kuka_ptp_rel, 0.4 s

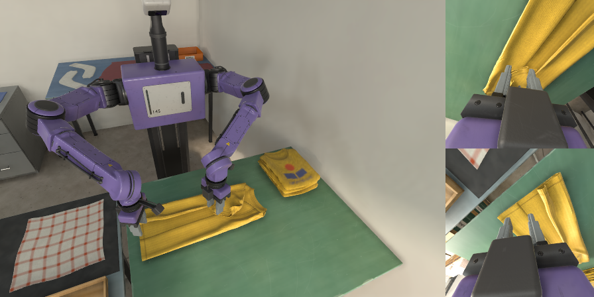R joints 107 36 60 83 82 87 -49, 573 -203 93, -1 0 -100, -90 43 1, 35. L joints 106 14 62 72 -45 -83 9, 585 56 99, 4 -2 -100, -91 -41 -3, 35. Torso joints 677. Base. Camera 1051 -118 789, -71 29 -64, 36 93 4

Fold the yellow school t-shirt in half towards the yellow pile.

R: PTP_REL {A1 -1.81, A2 -1.91, A3 0.67, A4 -4.00, A5 0.18, A6 0.17, A7 14.48}
L: PTP_REL {A1 2.47, A2 -7.89, A3 -3.18, A4 1.70, A5 0.11, A6 6.52, A7 20.45}
